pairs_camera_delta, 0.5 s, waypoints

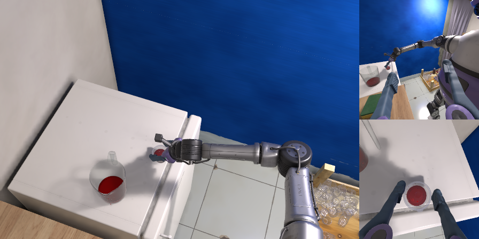R -72 116 1354, -53 8 84, 61 -66 44, 61. L -166 487 775, 70 -55 46, 70 41 -58, 100. Camera 1271, 3 -54 -84

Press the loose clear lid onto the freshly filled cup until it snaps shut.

R: position x=+0 y=+8 z=+13 grip=-3 | L: position x=+0 y=+0 z=+0
